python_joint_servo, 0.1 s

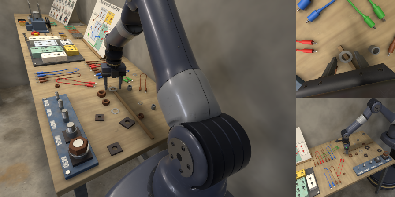R joints 14 60 64 0 55 6, 607 -139 25, 1 0 -100, -35 -94 0, 58. Torso joints 550. Base. Camera 14 225 483, 55 -59 -59, -65 -75 15
arm.servo_j([0.251, 1.047, 1.121, 0.003, 0.965, 0.102])
arm.gripper.move(0.058)
torso.move(0.550)
base.move(0.000, 0.000, 0.000)

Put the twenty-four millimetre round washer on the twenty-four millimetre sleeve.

arm.servo_j([0.252, 1.054, 1.123, 0.003, 0.956, 0.101])
